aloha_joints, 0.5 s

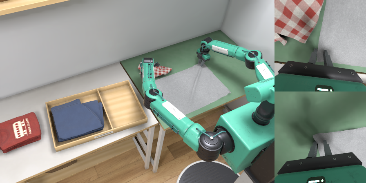R joints 89 23 -114 40 -72 73 -75, 801 -313 793, 0 0 -100, -100 0 0, 23. L joints 84 14 -98 41 93 -79 -63, 796 179 793, -1 0 -100, -100 0 1, 23. Torso joints 557. Base. Camera -262 820 2166, 57 -30 -76, -45 -90 3
[1.462, 0.248, -1.705, 0.722, 1.626, -1.386, -1.094, 0.21, 1.551, 0.397, -1.983, 0.706, -1.260, 1.282, -1.304, 0.21, 0.557, 0.000, 0.000, 0.000]

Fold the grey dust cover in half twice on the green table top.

[1.462, 0.278, -1.706, 0.786, 1.618, -1.377, -1.064, 0.10, 1.561, 0.427, -1.986, 0.767, -1.267, 1.264, -1.275, 0.10, 0.557, 0.000, 0.000, 0.000]
